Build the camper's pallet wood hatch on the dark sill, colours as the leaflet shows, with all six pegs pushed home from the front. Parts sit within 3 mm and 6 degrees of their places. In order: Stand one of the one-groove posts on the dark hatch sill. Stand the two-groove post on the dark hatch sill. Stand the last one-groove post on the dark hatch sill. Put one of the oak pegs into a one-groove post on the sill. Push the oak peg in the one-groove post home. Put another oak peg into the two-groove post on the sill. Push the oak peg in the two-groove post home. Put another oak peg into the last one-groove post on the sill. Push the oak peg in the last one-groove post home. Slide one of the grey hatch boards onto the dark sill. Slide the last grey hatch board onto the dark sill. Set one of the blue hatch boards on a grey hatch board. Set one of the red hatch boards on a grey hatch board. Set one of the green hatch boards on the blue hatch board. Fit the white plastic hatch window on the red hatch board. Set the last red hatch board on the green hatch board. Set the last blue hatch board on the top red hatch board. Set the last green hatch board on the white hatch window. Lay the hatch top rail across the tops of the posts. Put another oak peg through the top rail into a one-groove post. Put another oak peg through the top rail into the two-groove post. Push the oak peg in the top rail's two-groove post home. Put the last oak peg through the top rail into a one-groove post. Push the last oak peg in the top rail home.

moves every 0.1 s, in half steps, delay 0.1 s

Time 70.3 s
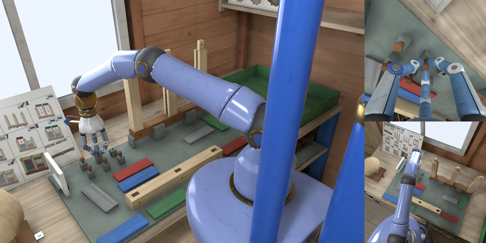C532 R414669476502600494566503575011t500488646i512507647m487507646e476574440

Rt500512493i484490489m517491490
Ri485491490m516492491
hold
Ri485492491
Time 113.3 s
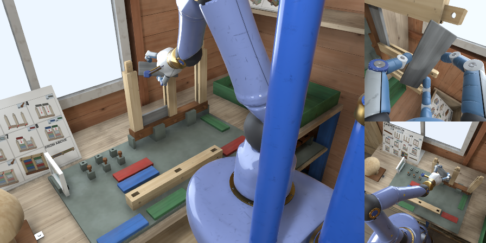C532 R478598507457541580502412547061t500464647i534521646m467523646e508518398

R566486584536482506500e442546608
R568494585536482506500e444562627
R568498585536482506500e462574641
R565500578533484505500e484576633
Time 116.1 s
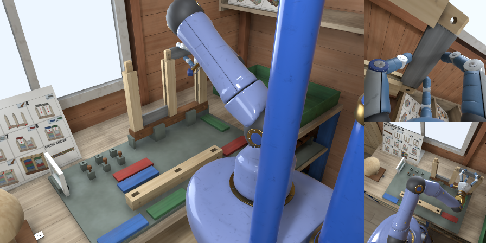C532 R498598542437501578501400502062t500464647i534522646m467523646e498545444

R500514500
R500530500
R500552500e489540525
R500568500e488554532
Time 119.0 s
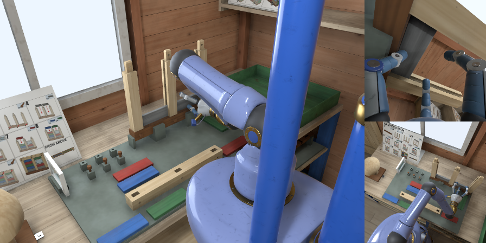C532 R501649537437502578501400503079t500452647i541525646m460525647e497583463

R479490435483500486500i500499500
R452490425475500479500e437430430
R434488420471500476500e431418409
R431488417470500474500e440408395
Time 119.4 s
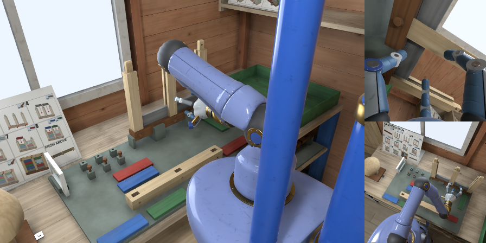C532 R493647522439522576488403519078t500453647i541524646m460524646e485570450

R433488417469500472500e459400387
R432488415469500472500e474396378
R430486411470502474500e493396371
R429486409470502474500e513398371
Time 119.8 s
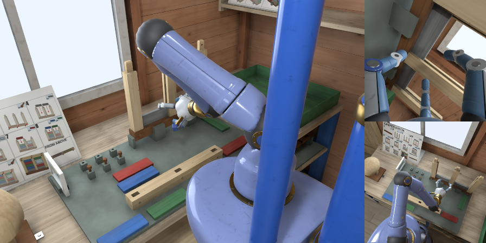C532 R477645502447551568469414541078t500453647i541524646m460524646e480550426

R431484409470502474500e532402379
R433482408471502476500e550410393
R435478407472502478500e562420410
R435478407475502479500
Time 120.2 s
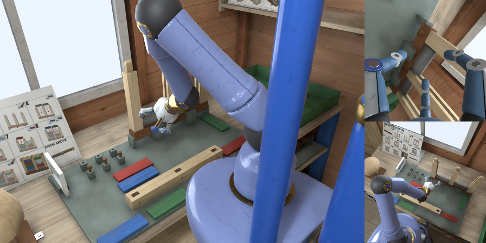C532 R466643484457569558458428555078t500453647i541524646m460524646e488531403

R435476407476502480500
R434476405476502480500
R438476403478502481500
R441480402479502483500
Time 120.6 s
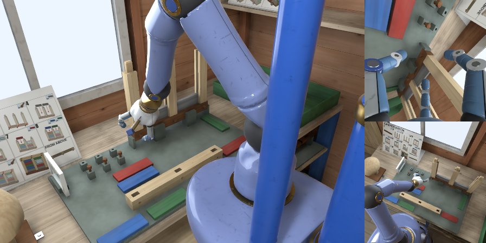C532 R451638462469584545449446567078t500453647i541524646m460524646e501522395

R447490399477502484500
R455500398476502482500
R465516395476500482500
R473530394476498482500
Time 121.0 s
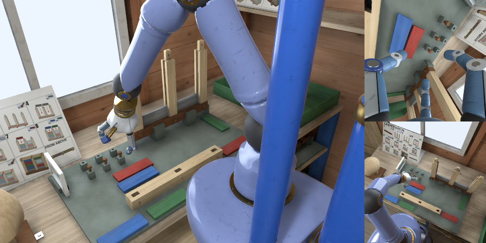C532 R443640440480593531444463574078t500453647i541524646m460524646e504520395

R485544397475498485500
R496554401477498484500
R508564408478498486500
R514572412479498488500
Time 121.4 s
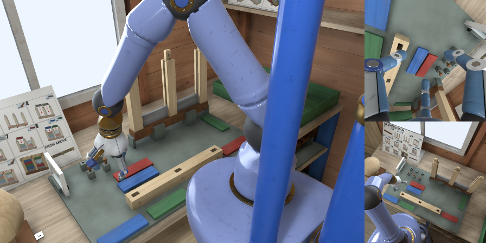C532 R443650422489598518440479578078t500453647i541524646m460524646e497524394

R519576416480498490500
R518574419482496489500
R516568426482496491500
R514558436485498492500
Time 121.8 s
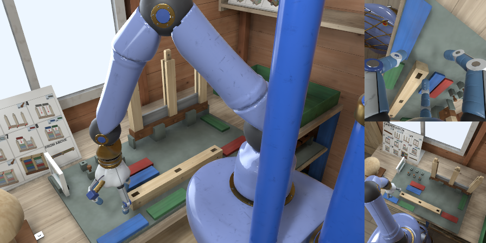C532 R447665404497600506438493578078t500453647i541524646m460524646e487531394

R511542453488498492500
R508528470491498495500
R504514485
hold
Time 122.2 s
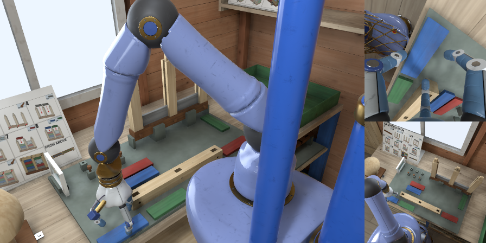C532 R448672397501600500437500577078t500453647i541524646m460524646e483536394

hold
hold
hold
R500514500
R500528500
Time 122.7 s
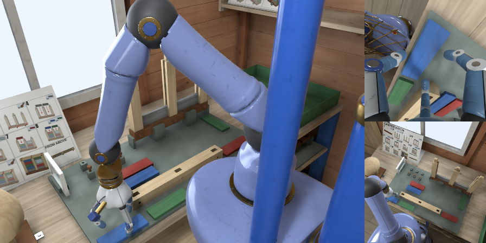C532 R448672397501600500437500577078t500453647i541524646m460524646e482536395

R498532501
R500526500
R500516500
hold
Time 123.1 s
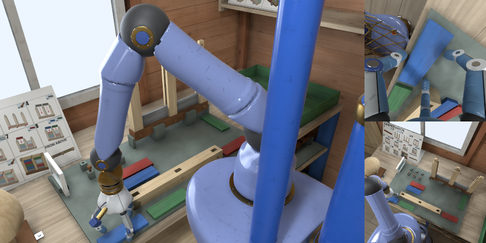C532 R448678397501600500437501577078t500453647i541524646m460524646e478540395

hold
hold
Rt500513500i493496500m506496500
hold
hold
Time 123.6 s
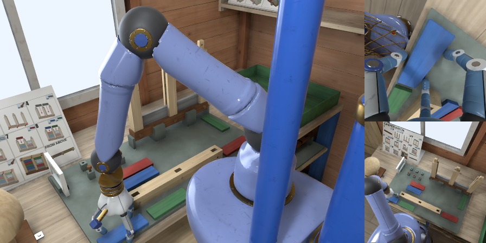C532 R448679397501600500437500577067t500461647i537522646m463522646e478540395

Rt500507499i496497500m504497500
Rt500511498i496495500m505495500
Rt500514497i495493500m506493500
Rt500517496i495491500m506491500
Rt500518495i494490499m506489499
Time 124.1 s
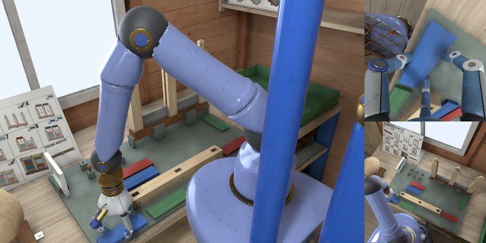C532 R448678397501600500437500577063t500463647i535522647m465522647e479540395

Rt500518494i494488498m506488498
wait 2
R500486500
R502468504499500503500
R501446517500500509500
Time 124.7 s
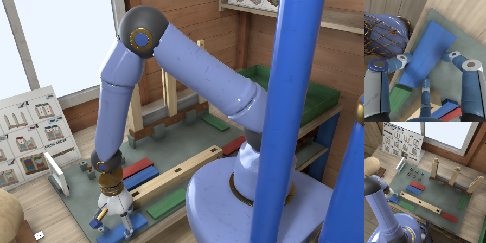C532 R448675397500600500437500577063t500464647i535522647m466522648e481538395

R501432535500500515500
R500420553500498524500
R501416564501498530500
R501416572502498532500
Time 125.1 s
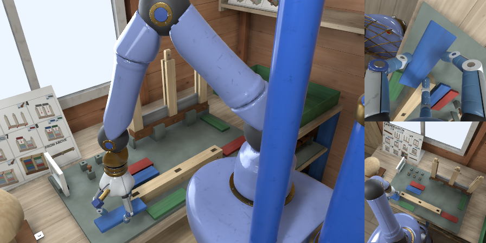C532 R448662405486599500437491577063t500464647i535522647m466522648e496525402

R500418575504498531500
R499422580507500530500
R498426580511500528500
R497430583514500526500
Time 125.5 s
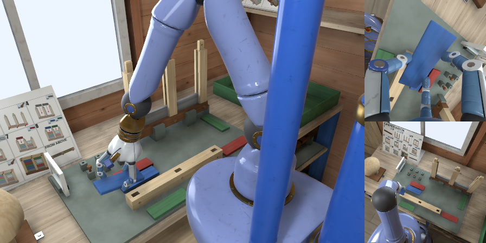C532 R447643423462592505441472575063t500464647i535522647m466522648e515517410

R496432586516502526500
R495434588518504525500
R496434590520504524500
R496438592521504526500
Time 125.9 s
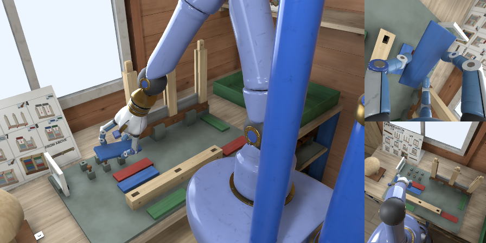C532 R445628442447583517448452571063t500464647i535522647m466522648e528514413

R499440593523504525500
R504442593524504524500
R507444591526506523500
R514446593529508524500
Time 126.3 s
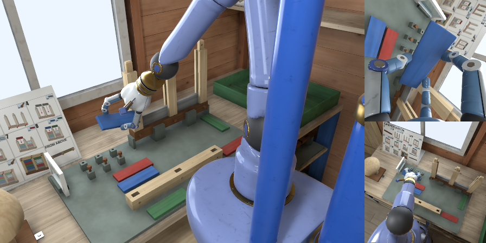C532 R446616461434569531460433563063t500464647i535522647m466522648e537514416

R520450590532510522500
R526456585533510520500
R531462581533512518500
R535468576533512518500
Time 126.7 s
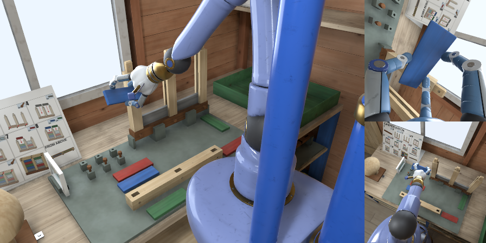C532 R449607478429552547473417549063t500464647i535522647m466522648e539514418

R540472572534514517500
R543476568535514514500
R544478566535514514500
R546480565534516515500
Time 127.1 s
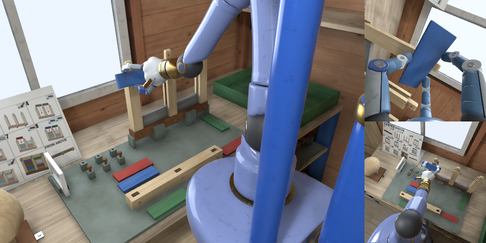C532 R459600495429527565488404527063t500464647i535522647m466522648e541517425

R545482563533516513500
R540484557530514513500
R532486549527510512500
R523490536519508509500
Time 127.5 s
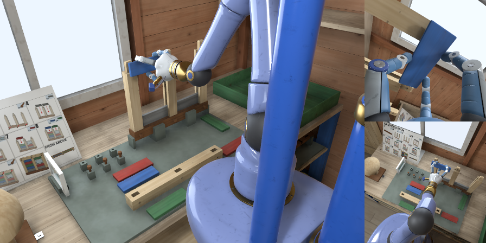C532 R467596506434508575497400508063t500464647i535522647m466522648e543522436

R517494523513506505500
R510496511
hold
R500500500501500502500
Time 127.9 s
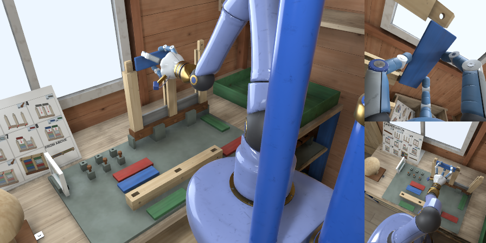C532 R470595511436500577500400500063t500464647i535522647m466522648e543524439

hold
hold
R494500505
R487500510501502502500
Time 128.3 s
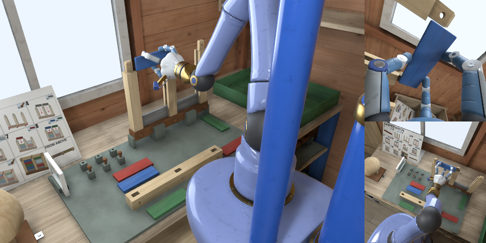C532 R470595511436499577501400500063t500464647i535522647m466522648e543525440

R484502514
R484502514
R486502513
R489500514
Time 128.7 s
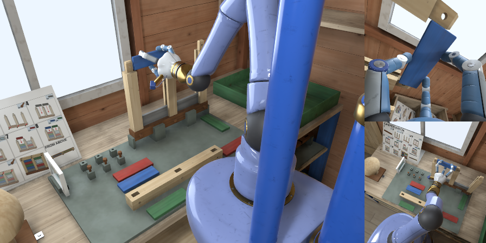C532 R466595514437499578501400500063t500464647i535522647m466522648e542527443

hold
hold
R500506500
R500510500
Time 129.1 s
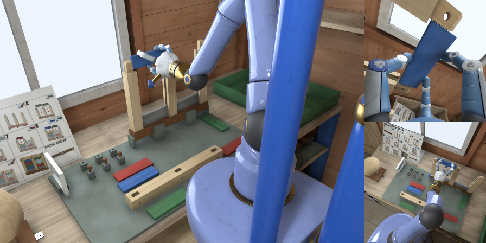C532 R465595515437499578501400499063t500464647i535522647m466522648e541527444

R500512500
R499512498e506510513
hold
hold
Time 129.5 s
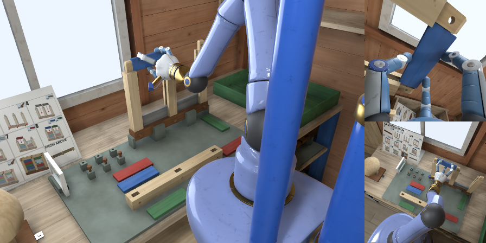C532 R465598515437499578501400500063t500464647i535522647m466522648e542529446

hold
R501514502
R501530502
R500550500
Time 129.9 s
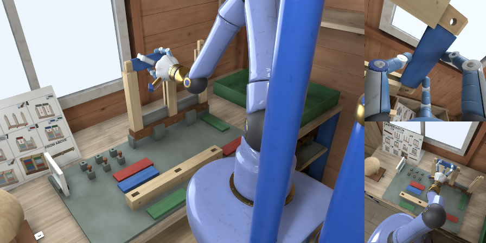C532 R465600515437499578501400500063t500464647i535522647m466522648e542532449

R500564500
R502576499
R502582499
R502584499499500498500
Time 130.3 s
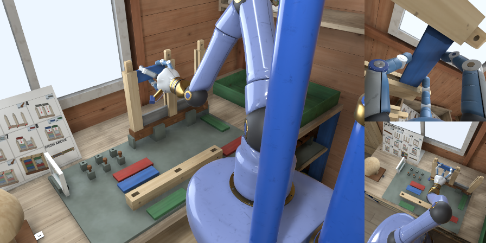C532 R465614515437499577501400499063t500464647i535522647m466522648e540544460

R501584502e492576550
R500580500
R502570499
R501552497
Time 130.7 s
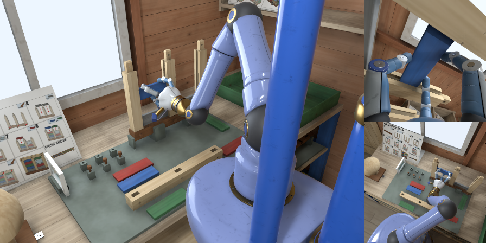C532 R465633515437499577501400500063t500464647i535522647m466522648e538559469

R502536499
R500518500
hold
hold
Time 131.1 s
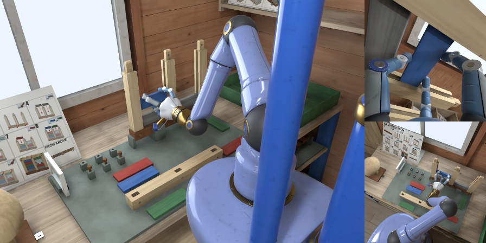C532 R465638515437499577501400500063t500464647i535522647m466522648e537563471

hold
Rt500501500i497494499m503494499
R502500499t500501500i500500501m501500500
R501500497t500499500i501501500m499501500
R503502497t500500499i502502500m498502500
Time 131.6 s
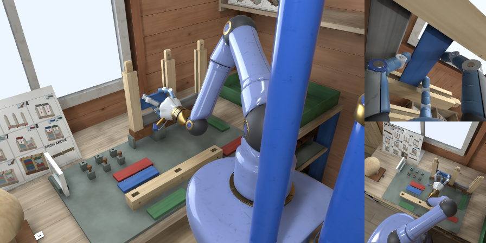C532 R466638515437499577501400500064t500461648i535521648m466522647e537563471

R504502494t500499500i503501500m497501500
R507504492t500498500i503501500m496501500
R509508491t500491500i507503500m493503500
R510510489t500491499i504501499m495501499
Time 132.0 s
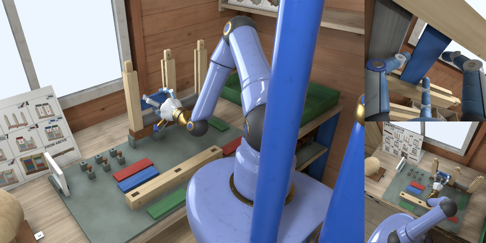C532 R467639514437500577501400500070t500459647i537523648m463523648e537564472

R522510481499498498500t500492499m497500499
R535510475496498495500t500498499
R555516481488500488500t500501500m500499500
R571526491478502481500t500502500
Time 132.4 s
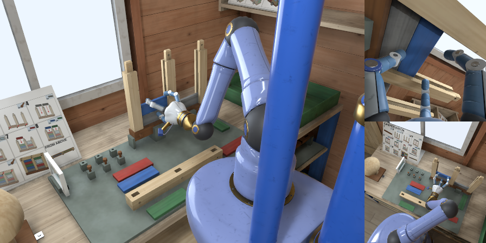C532 R472641509436503577498400502080t500451646i541524647m459524647e540562471

R582532495474502477500
R587534497470502474500t500501500
R583532499470502474500
R576530498470502474500
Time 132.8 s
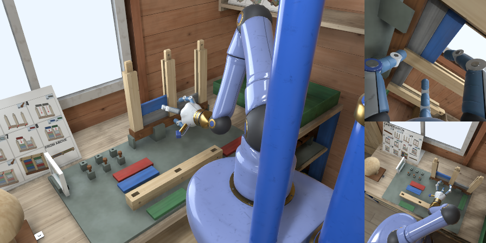C532 R492649508441531574480405524079t500453646i541524647m459523647e548551465

R564526499469500472500
R555520499468500473500
R542514500468502473500
R529510500469502475500
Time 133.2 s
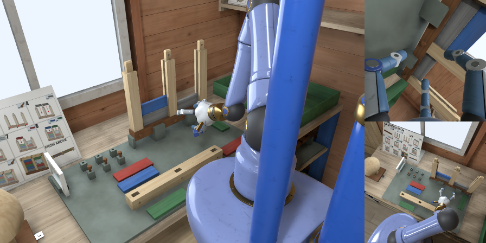C532 R504655508449557565463418544079t500453646i541524647m459523647e550540457

R514506502469500475500
R508502503469500475500
R509502500468500473500
R515504495468500473500
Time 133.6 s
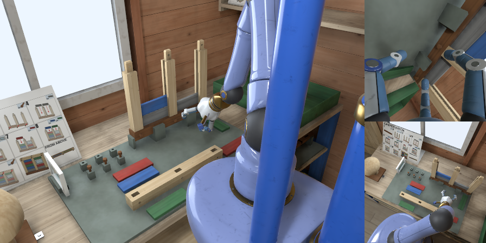C532 R507656507459575552452434558079t500453646i541524647m459523647e547532450

R527510492469500475500
R541516490469500475500
R555524486469500475500
R566530480469498475500
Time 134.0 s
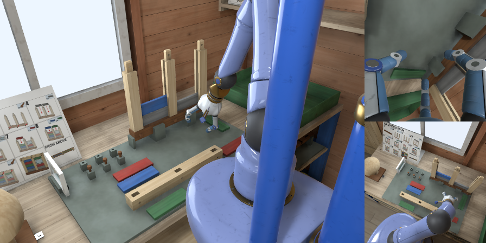C532 R514659505475591533442458570079t500453646i541524647m459523647e552532449

R579536476469498475500
R588538475469500475500e525524521
R584538477472500478500e516524521
R572534480476500480500
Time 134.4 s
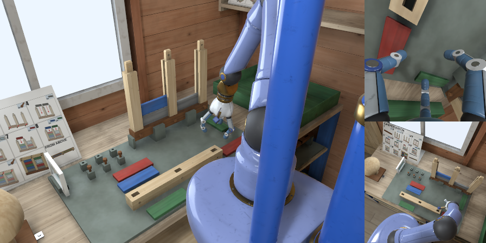C532 R531667499491599512437485576079t500453646i541524647m459523647e558537453

R554526484483500486500
R536516488489500490500
R518506496493498494500
R506502499
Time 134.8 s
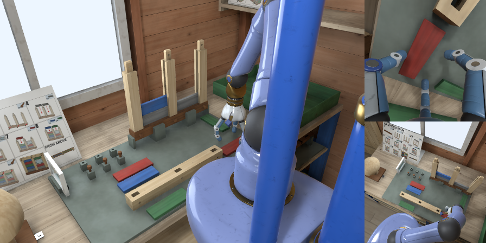C532 R542672496500600500436500577079t500453646i541524647m459523647e560541456

hold
hold
R499508498502502499500
R498518496
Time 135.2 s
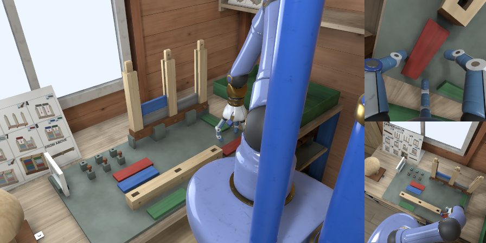C532 R542672496500600499436501577079t500453646i541524647m459523647e559541456

R498524496
R499524498
R500522500
R500518500
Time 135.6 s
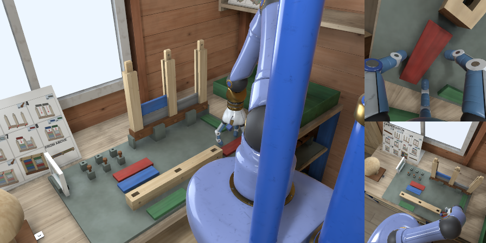C532 R542677495500600500436500577079t500453646i541524647m459523647e558544459

hold
R500502500
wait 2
Rt500512500i491495499m508496499
Ri490494499m507496500
